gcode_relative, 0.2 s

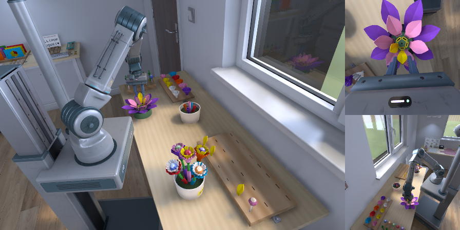R 176 475 86, 1 -5 -100, -100 -1 -1, 27. Base. Camera 410 -601 704, -4 81 -59, 100 -1 -9

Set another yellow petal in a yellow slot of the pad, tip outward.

G91 G1 X-0.2 Y-0.2 Z-0.8 A0.0 B0.0 C0.0 S26.9
